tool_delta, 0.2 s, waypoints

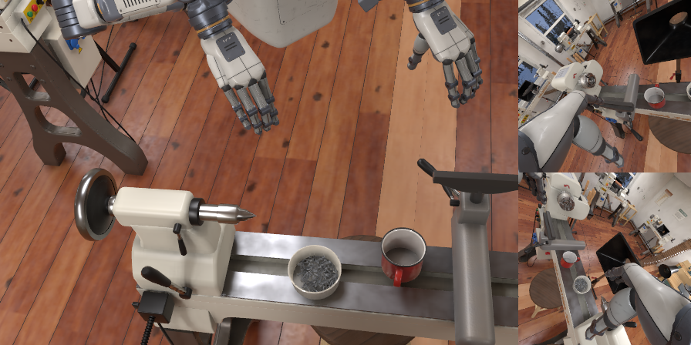R -108 690 673, 0 100 0, 53 0 -85, 96, tips 15 -12 123, 21 106 124, 4 106 125, -13 107 122, -28 104 102. L 212 735 721, 0 100 0, -53 0 85, 96, tips 15 12 123, 21 -106 124, 4 -106 125, -13 -107 122, -28 -104 102. Camera 2007, -11 79 60, 99 14 0

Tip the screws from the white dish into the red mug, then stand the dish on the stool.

hold
